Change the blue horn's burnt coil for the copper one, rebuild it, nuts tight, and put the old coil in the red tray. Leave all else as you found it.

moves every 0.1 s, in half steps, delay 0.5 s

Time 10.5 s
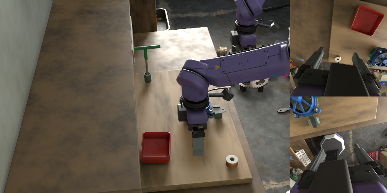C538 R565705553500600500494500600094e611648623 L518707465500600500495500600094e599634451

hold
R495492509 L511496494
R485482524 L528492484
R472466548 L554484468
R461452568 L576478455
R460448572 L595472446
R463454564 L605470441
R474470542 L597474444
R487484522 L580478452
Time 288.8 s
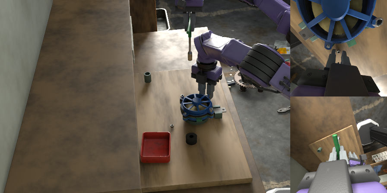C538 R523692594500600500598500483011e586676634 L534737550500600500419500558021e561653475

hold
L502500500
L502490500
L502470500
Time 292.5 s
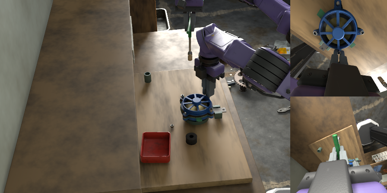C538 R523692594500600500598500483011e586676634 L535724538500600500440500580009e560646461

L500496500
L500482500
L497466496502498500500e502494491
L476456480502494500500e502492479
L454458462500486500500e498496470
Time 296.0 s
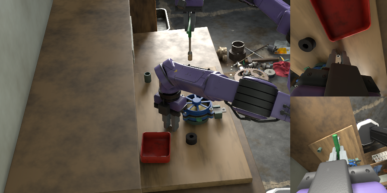C538 R523692594500600500598500483011e586676634 L502737513500600500418500557021e552658450

hold
L502490500
L502470500
L500448500
L500434500
L500430500e512476498
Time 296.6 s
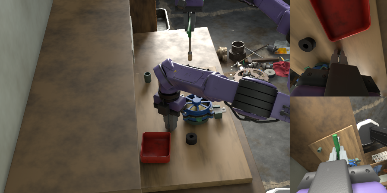C538 R523692594500600500598500483011e586676634 L502737513501600500418500557009e552659450

L502428500e512476498
L518438500498496500500e516470491
L549454502500490500500e525458483
L568482505500486500500e524460479
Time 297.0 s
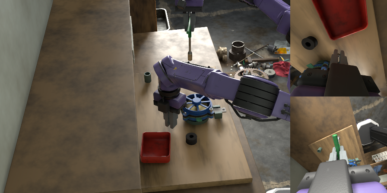C538 R523692594500600500598500483011e586676634 L502735513501600500418500557009e552656449

L564510504500486500500
L541524502500488500500
hold
L504508499
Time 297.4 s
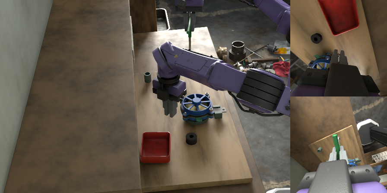C538 R523692594500600500598500483011e586676634 L502721513500600500418500557009e555652449

hold
hold
L502504500500502498500
L502510500
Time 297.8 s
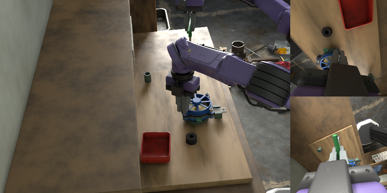C538 R523692594500600500598500483011e586676634 L513720514500600500414500550009e558646446

L502512500
L500512500
hold
L502504500500504502500
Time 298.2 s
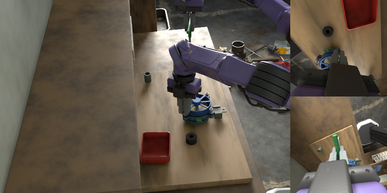C538 R523692594500600500598500483011e586676634 L513721514500600500413500549009e558646446

L500502502500516500500
L500502502500532500500
L500502502500542500500e488520492
L500502502500546500500
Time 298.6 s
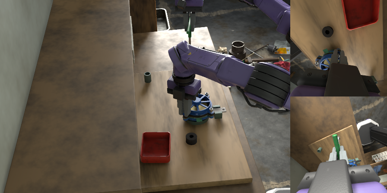C538 R523692594500600500598500483011e586676634 L513723514501600500413501550009e558647446

L500502502500546500500
L500502502500544500500
L500502502500532500500
hold
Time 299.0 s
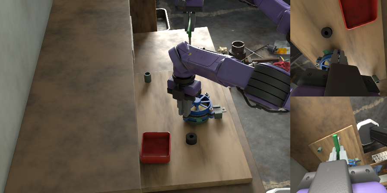C538 R523692594500600500598500483011e586676634 L513723514500600500417500556009e558647446

hold
hold
L502502502500500498512
hold
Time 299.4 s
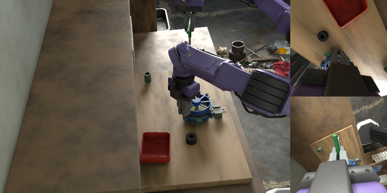C538 R523692594500600500598500483011e586676634 L513723514500600500436500577009e556650444

hold
L500500500
R502496498 L500496498
R502488491498506500500 L501480496
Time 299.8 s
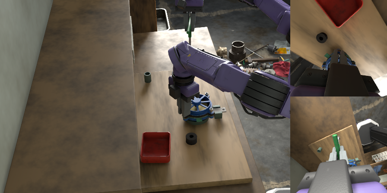C538 R523692594500600500598500483011e586676634 L513723514500600500441500581009e556651444

R504480481498514498500 L502464491500504502500e506488489
R507478466495526497500 L507462484500516502500e506490478
R509484453495534497500 L509472474500530500500e504498467
R510490447493540497500 L511486465500540500500e502504459
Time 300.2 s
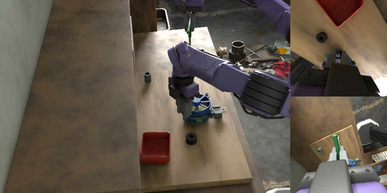C538 R523692594500600500598500483011e586676634 L513724514501600500441501581021e556651444

R509492445493542497500 L513492461500544500500e503506455
R511492445493542495500 L515496460500546500500e503510453
R511492445493542495500 L515496460500546500500e503512455
R511490443491542496500 L514496458500546500500e505512454
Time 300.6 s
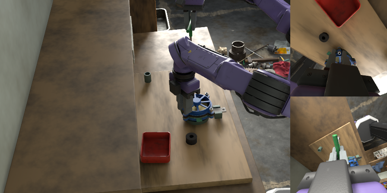C538 R524689591501600498596499473011e585673633 L514719513500600500446500584021e556649443

R511492443491542496500 L514496458500544500500e505512454
R513492444491542498500 L514496458500544498500e506514456
R515492444493542497500 L517496460500544498500e507514456
R519494443492542500500 L515496460500546500500e508516458
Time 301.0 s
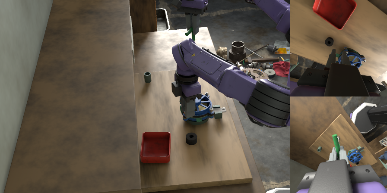C538 R526688581502600494586495450011e583671632 L516717506500600500470500595021e557650435

R521492443492542500500 L514496458498546500500e510516457
R521492443492542502500 L514496458500546500500
R521492443492542500500 L514498458500544500500
R521494443492542500500 L514496458500544500500
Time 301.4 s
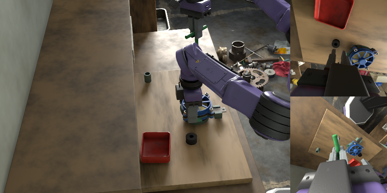C538 R528687571502599488571490430011e581668630 L518716499500600500497500600021e558652426

R522494445492542502500 L514496458498544500500
R524494444492542502500 L515496460498544498500e513520463
R522494449492540502500 L515496460500544498500
R518496456492534500500 L515496460500546498500
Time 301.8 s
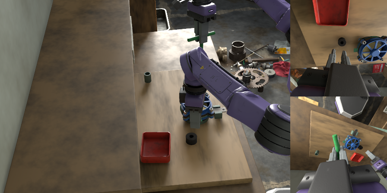C538 R531686561498599484550487414011e581667629 L521716492500600500524500597021e560655419

R514498467494526501500 L514496458500546500500
R509500482496516501500 L515496460500546500500
R505500493 L515496460500544500500
L515496460498544500500e518522466
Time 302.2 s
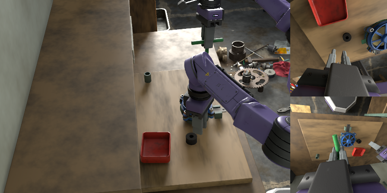C538 R535685551493598480527483405011e580664628 L523715485500600500550500587021e562658411

L514496458498544500500e520524466
L514498458498544498500
L514496458500544498500
L515496460500546498500
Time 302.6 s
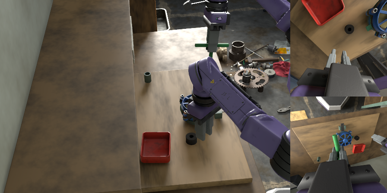C538 R537685546489597478512480403011e580662626 L526715477500600500572500570021e565661405

L513496461500546500500
L515496460500544500500
L513496461500542500500
L512496467500538500500e520520478
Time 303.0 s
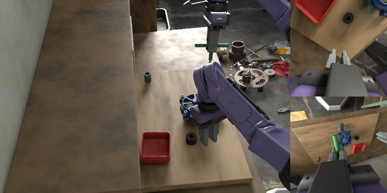C538 R537685546489597478512479403011e580662627 L528714470500600499588500548021e569665398

L509498474500530500500
L507500484500518500500
hold
hold
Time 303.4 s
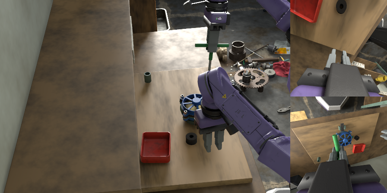C538 R537685546489597478512479403011e580662627 L530713463500600500597500522021e574668393

hold
R500512502
R498524502500500498500
R498532502
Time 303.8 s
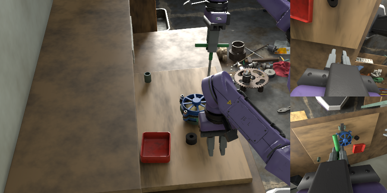C538 R537685546489597478512479403011e580661627 L532713459500600500600500505021e577671390

R498526500
R500516498
R498506492
R496502489
R493500483
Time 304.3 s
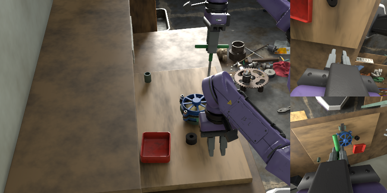C538 R537687546489597478512479403011e580662627 L532713459500600500600500505021e577671389

R490500480505500497500
R489500476513500493500
R488496472519500492500e460470451
R488494470521500492500
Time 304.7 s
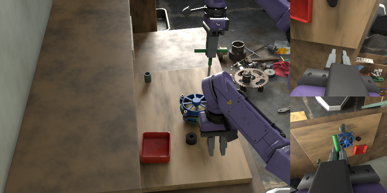C538 R537690546490597478512479403011e580664628 L532713459500600500600500505021e577671389

R489496474521500492500
R490496480519500492500
R495498487513500495500
R499500494
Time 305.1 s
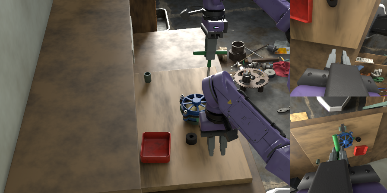C538 R535690543493598482512483402011e577661624 L532713459500600500600500505021e577671389

R500500498504500499500
hold
hold
hold
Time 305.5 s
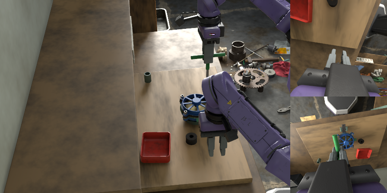C538 R533690538499600496511496401011e570655614 L532713459500600500600500505021e577671389

hold
R502506502
R502512502502508502500
R502512502502546502500
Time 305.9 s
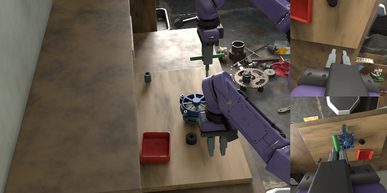C538 R533690537500600499511499401011e569653611 L532713459500600500600500505021e577671389

R500506500502590500500e518472496
R500500502502622500500
R500498502502632500500
R500498502502632500500e532452487
R500498500502632500500
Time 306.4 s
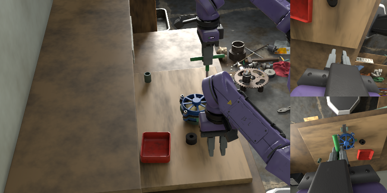C538 R533691537499600500510500401011e569653612 L532713459500600500600500505021e577671389

R500498500502634500500
R500498500502634500500e535452479
R500498500500634500500
R500498500502634502500
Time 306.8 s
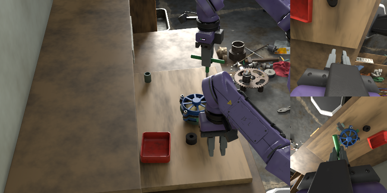C538 R533692537500600500450500413011e573647611 L532713459500600500600500505021e577671389

R500498500500634500500e541452469
R500498500502634502500
R500498500500632502500e538460466
R500498500500632502500e528472476
